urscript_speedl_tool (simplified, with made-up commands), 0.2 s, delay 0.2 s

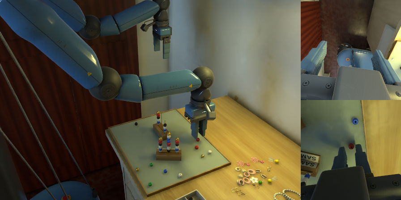R 156 648 841, 0 100 0, 91 0 41, 21. L 37 498 1265, 0 100 0, 37 0 -93, 94. Base. Camera 695, -1 51 86, 100 3 0

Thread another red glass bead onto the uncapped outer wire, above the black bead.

right: speedl(in_tool([-0.001, 0.000, 0.047, 0.00, 0.00, 0.00]), a=5)
right: rq_move(199)
left: speedl(in_tool([0.000, 0.000, 0.000, 0.00, 0.00, 0.00]), a=5)
left: rq_move(0)
set_base([0.000, 0.000, 0.00])
